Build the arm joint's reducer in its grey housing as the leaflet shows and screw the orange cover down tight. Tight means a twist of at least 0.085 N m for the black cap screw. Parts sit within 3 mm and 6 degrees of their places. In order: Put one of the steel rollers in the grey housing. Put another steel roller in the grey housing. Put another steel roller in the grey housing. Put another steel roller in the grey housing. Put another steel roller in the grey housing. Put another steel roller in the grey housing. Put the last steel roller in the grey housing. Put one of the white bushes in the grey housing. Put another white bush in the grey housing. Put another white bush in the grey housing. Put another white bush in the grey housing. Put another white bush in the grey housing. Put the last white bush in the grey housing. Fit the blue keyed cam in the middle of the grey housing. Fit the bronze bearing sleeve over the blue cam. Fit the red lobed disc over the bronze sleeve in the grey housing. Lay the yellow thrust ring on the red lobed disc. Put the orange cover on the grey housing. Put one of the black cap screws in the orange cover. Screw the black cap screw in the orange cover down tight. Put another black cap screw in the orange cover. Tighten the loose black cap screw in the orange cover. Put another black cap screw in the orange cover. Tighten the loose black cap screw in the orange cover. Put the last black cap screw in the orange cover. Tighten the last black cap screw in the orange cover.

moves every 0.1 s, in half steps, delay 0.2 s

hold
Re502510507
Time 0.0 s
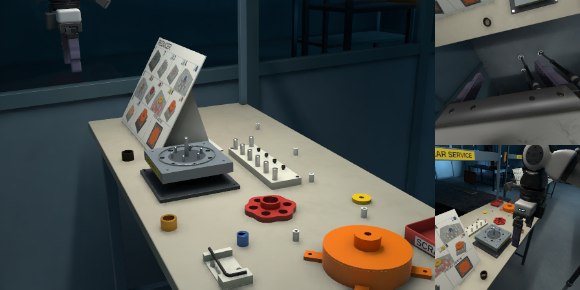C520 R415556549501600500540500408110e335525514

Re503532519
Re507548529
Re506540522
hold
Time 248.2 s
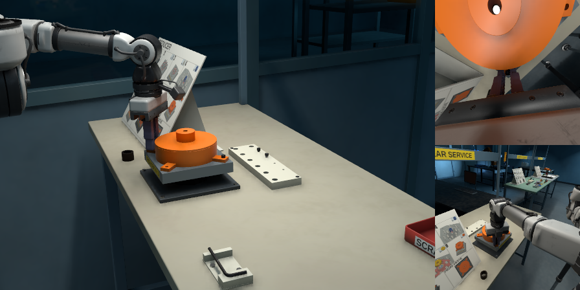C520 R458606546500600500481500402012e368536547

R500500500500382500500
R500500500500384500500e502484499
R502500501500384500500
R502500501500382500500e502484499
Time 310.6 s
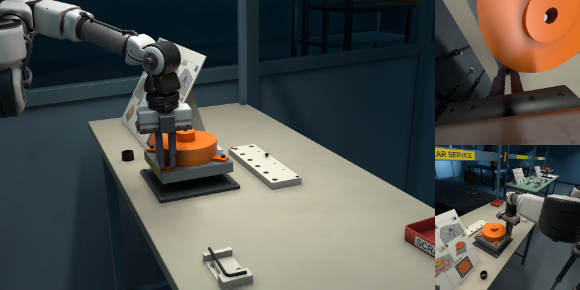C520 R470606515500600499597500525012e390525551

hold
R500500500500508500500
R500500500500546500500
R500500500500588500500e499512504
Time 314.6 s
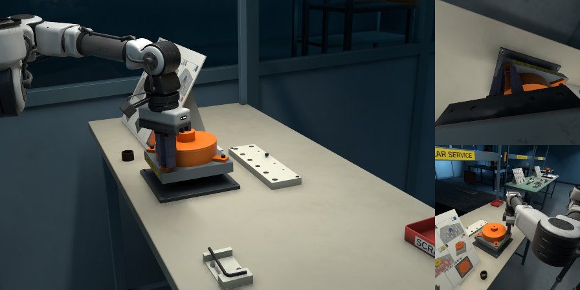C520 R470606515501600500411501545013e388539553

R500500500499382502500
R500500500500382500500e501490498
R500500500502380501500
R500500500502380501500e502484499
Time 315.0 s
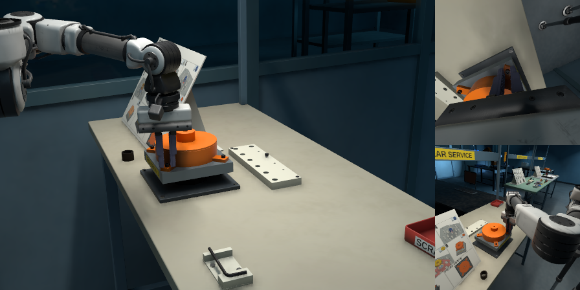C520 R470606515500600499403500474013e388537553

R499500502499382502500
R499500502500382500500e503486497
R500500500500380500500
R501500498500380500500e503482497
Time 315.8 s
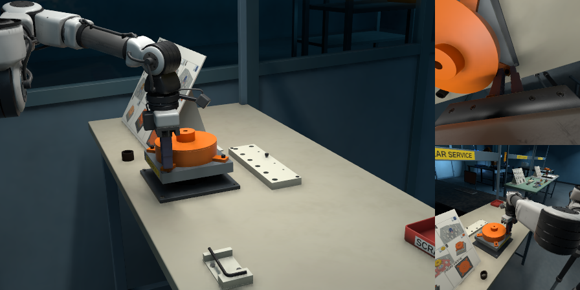C520 R470606515500600500534500406013e389532552

R500500500500380500500
R500500500500380500500e501482496
R500500500500380500500
R500500500499388502500e503482497
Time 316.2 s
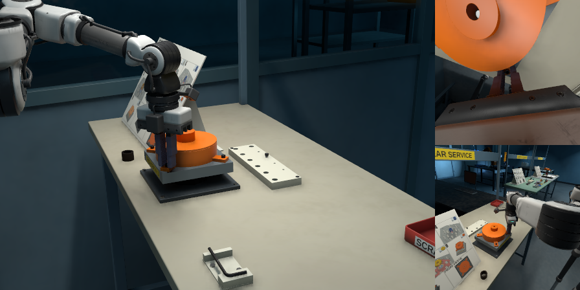C520 R470606515500600500592499462013e389529551

R500500500500428500500
R500500500500470500500
hold
hold
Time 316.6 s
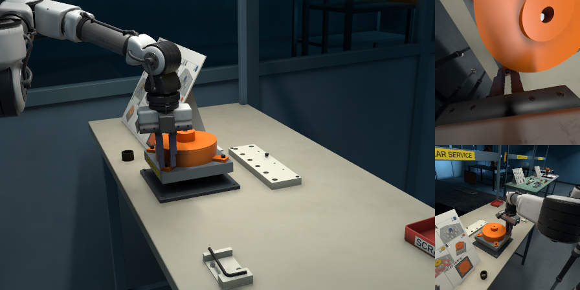C520 R470606515500600500597500523013e390526551

R500500500500502500487
hold
R500500500500500500500
hold
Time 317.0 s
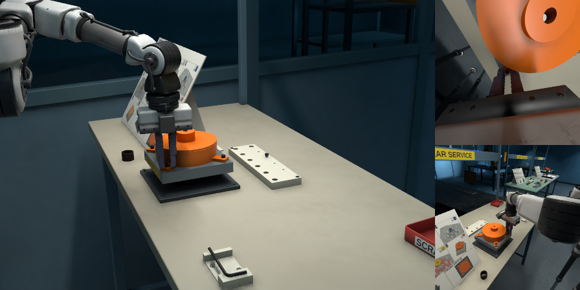C520 R470606515500600500597500524013e390526551

hold
hold
R500500500500508500500
R500500500500542500500
R500500500500582500500e499510502
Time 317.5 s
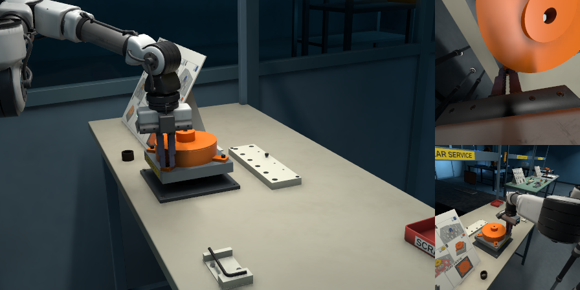C520 R470606515500600500597500524008e390526551

R500500500500606500500
R500500500500610500500e495514505
R500500500498610499500
R500500500498610499500e495510503
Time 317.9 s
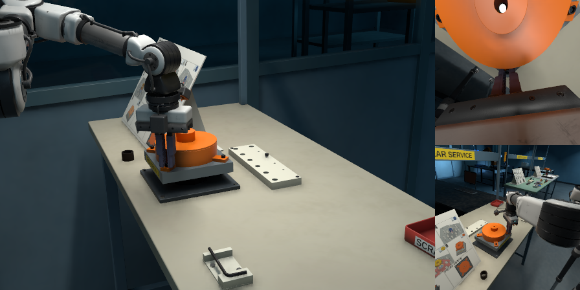C520 R470606515500600500595500468008e389528551

R500500500498612499500
R500498500501612498500
R500498500501610498500e498514501
R501498498500610500500
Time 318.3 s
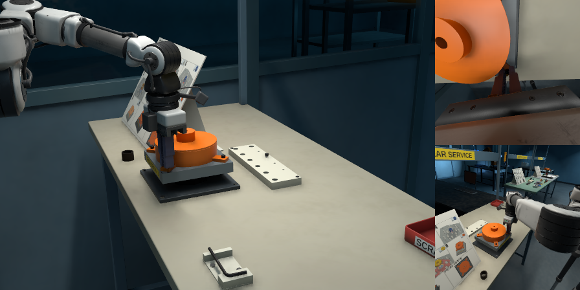C520 R470606515500600499546499411008e389530552

R501498498500612500500
R501498498500612500500e497512503
R501498498498610499500
R501498498498610499500e498508501
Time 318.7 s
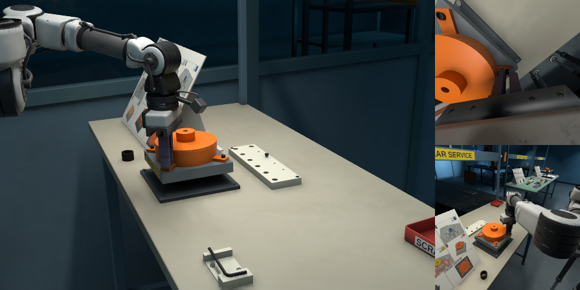C520 R470606515500600500471500404008e389534552

R501498498498612499500
R501498498498612499500e498506501
R501498498498610499500
R501498498499606498500
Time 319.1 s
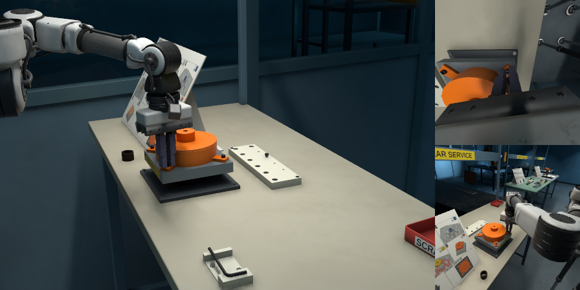C520 R470606515500600500412500452008e388536553

R501498498501590498500e500508500
R501498498500570500500
R501498498500556500500
R501498498498552499500
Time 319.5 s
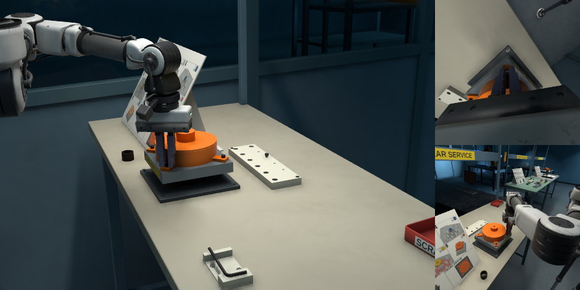C520 R470606515500600500402500517008e388538553

R501498498498554499500e496502501
R501498498498554499500
R501498498500554500500
R501498498500550500500
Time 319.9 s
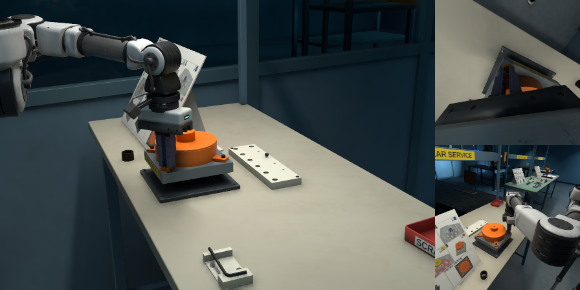C520 R470606515500600500415500552008e388539553

R500500500500492500500
hold
hold
hold
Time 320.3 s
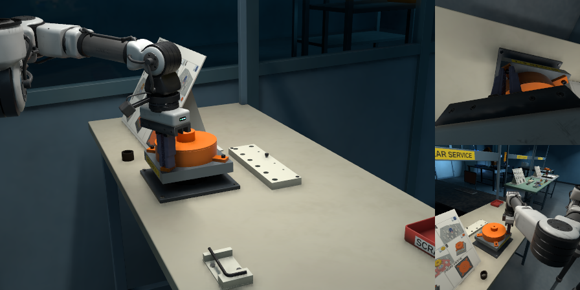C520 R470606515500600500422500563009e388540553

hold
R500500500500522500500e500496500
R500500500500544500500
R500500500500558500500
R500500500500560500500
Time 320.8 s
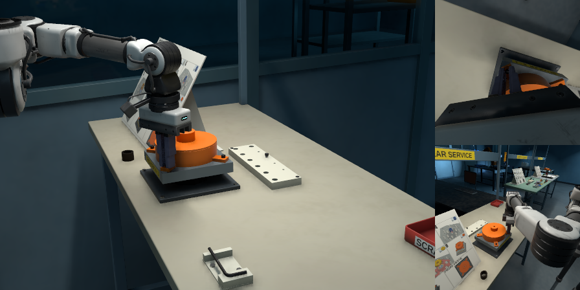C520 R470606515500600500423500564008e388540553

R500500500500560500500e500500500
R500500500500558500500
R500500500500558500500
R500500500498558499500
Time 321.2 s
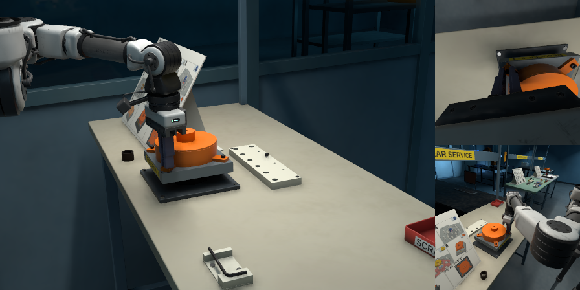C520 R470606515500600500455500589009e388541553

R500500500498560499500
R500500500500556500500e500498500
R500500500500536500500
hold
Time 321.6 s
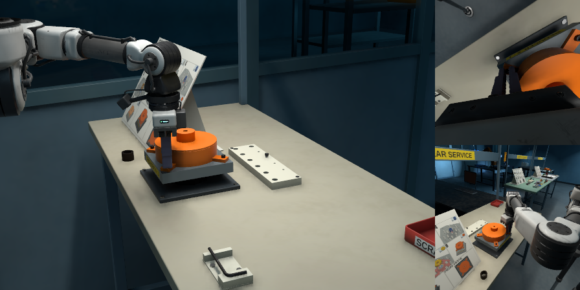C520 R470606515500600499494501600008e388542553

hold
hold
R500500500500500500510
R500500500500500500505
hold
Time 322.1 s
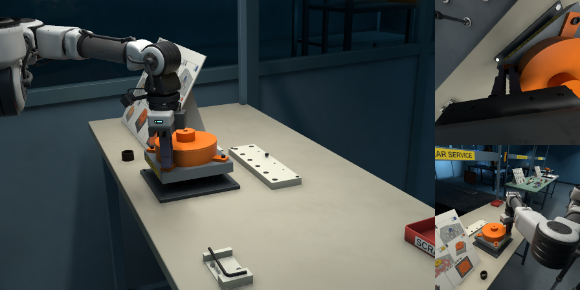C520 R470606515500600500510500600008e388541553

hold
hold
R499500502
R499488502
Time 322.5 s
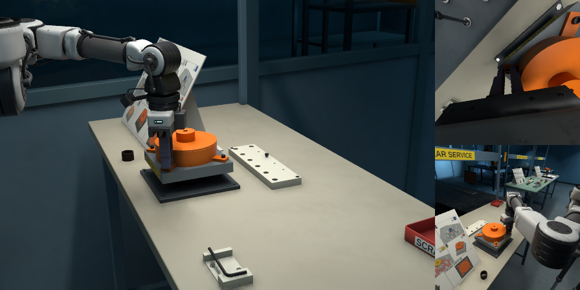C520 R470606515500600500510500600013e388541553

R501468502
R507448506500492500511
R512436510500480500500
R519440515502468501500e511462497
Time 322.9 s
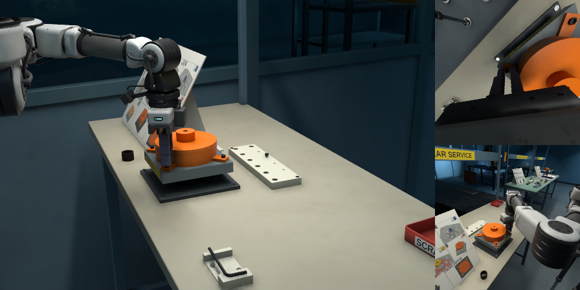C520 R470603515500600500510500600013e388540553

R524454519502462501500e518464497
R526474520500460500500e515474498
R526484520500460500500
R525490521500460500500
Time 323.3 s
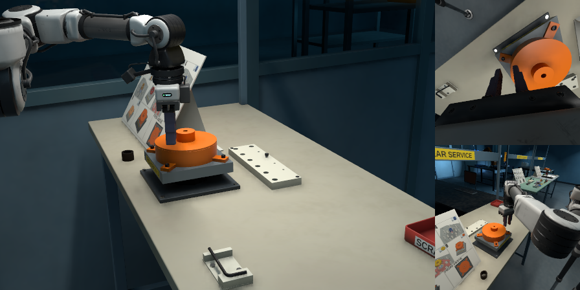C520 R473592518500600500491500600024e390533552

R527492522500460500500
R529494523500460500500
R529496523500460500500e521486500
R527498522500460500500e521484498
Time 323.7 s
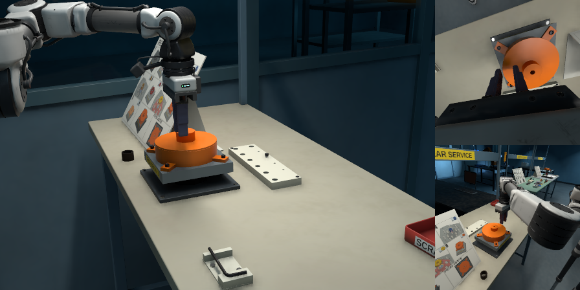C520 R479589522500600500463500593024e393531552

R527498522502460499500
R527500522502460499500
R529500523500460500500
R529500523500460500500
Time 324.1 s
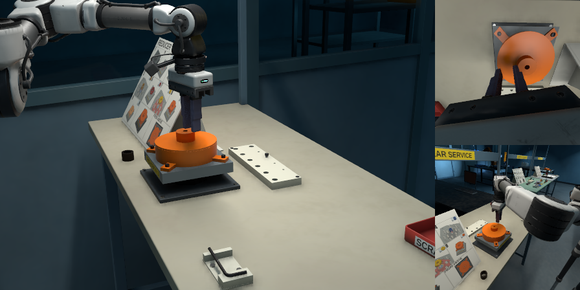C520 R484589527500600500439500579024e398528552

R529502523500460500500e523490498
R527504522500460500500
R527504522500460500500
R527504522502460499500
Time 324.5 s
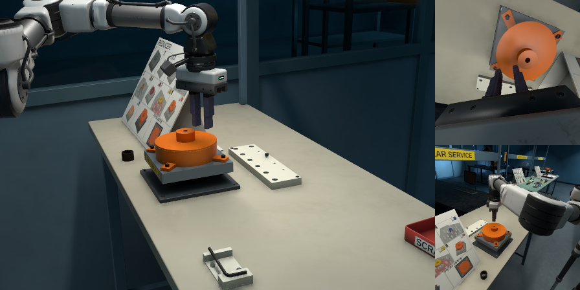C520 R490589531500600500419500559024e402528552

R529506523502460499500
R527508522500460500500e521494498
R527510522500460500500
R527510522500460500500
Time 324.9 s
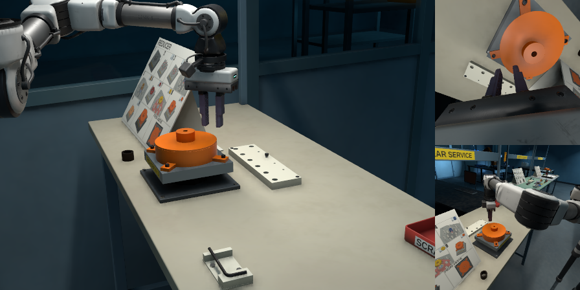C520 R496590536500600500406500534024e407527552

R528512520500460500500
R526514520500460500500
R526514520502460499500e521500498
R525516521502460499500e524498496
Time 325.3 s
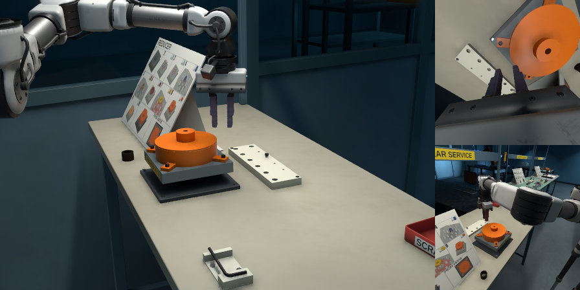C520 R501592540500600500400500506024e412527552

R525514521502462501500e524500496
R523516521500460500500e523506498
R526516520500460500500e523508498
R526518520500460500500e526508497
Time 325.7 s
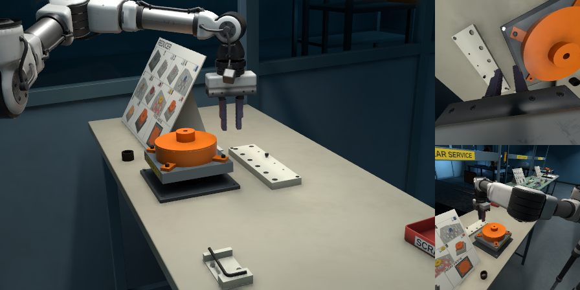C520 R506595545500600500402500478024e417528551

R526518520500460500500e524508496
R524518519502460499500
R524518519502460501500
R524518519500462500500
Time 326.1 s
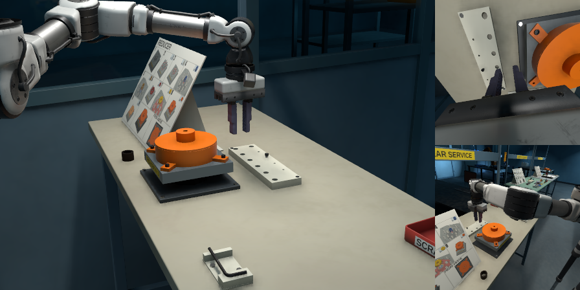C520 R511598548500600500412500452024e422530551

R524518519500460500500
R524518519501460498500e524504494
R526518520502460501500
R532522526502462501500
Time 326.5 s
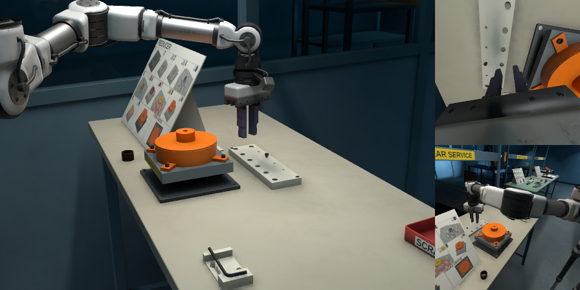C520 R516602552499600500429500430024e427532550

R539530532500462500500
R540534534501470498500
R538534529501484498500
R526526520
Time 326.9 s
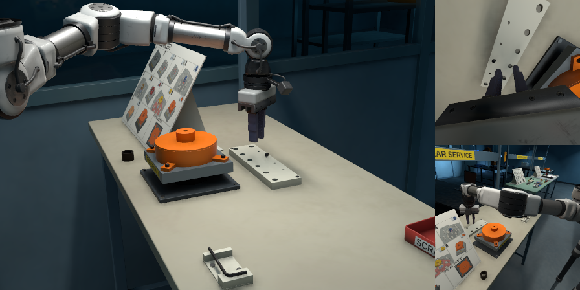C520 R523608558499600500454499411024e436537547

R512514510
hold
hold
hold
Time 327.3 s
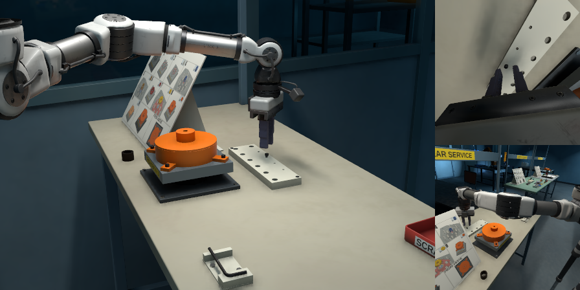C520 R528612562500600500457500410024e440540546

R490492485
R478484467e477476508
R465474447500498500500e464464511
R457468432e456458511
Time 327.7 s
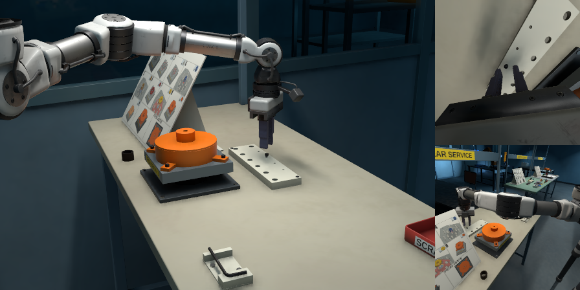C520 R527612561500600500457500410024e439540547

R451464422
R449464422
R451466428
R459472439e466468501
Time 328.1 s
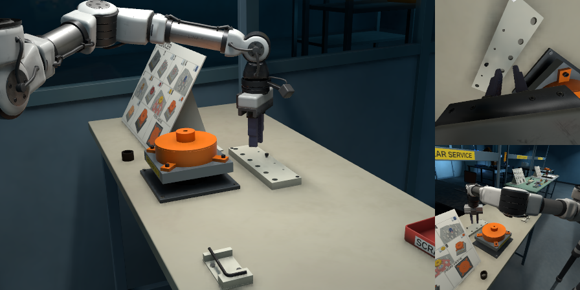C520 R519606548500600500458501409024e430532549

R471484455
R481502470
R490528485
R496550493
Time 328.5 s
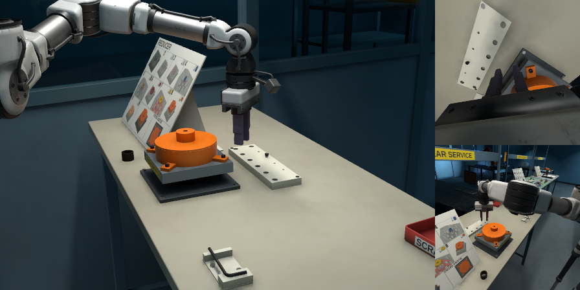C520 R511600536500600501458501409024e423526549

R499556498
R500548500e508518502
R500528500e506506500
Re504502499
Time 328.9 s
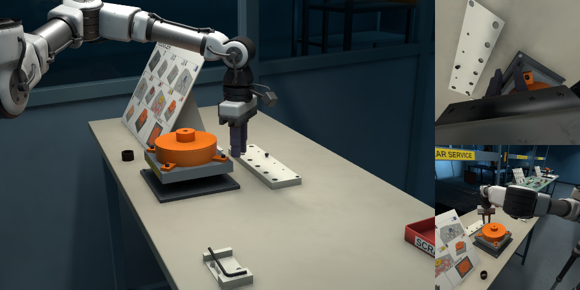C520 R510608534500600500458500409024e423530550

hold
hold
R498478499
R497454495
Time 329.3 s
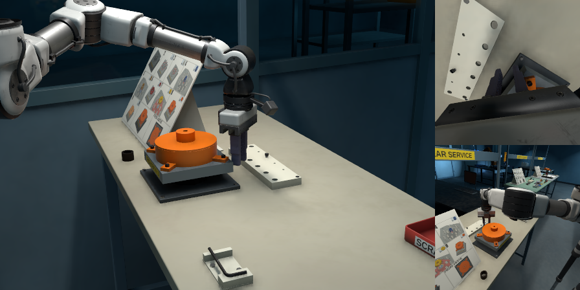C520 R510612534500600500458500409024e424531550

R492440483
R488444468
R481466449e491468493
R477492440
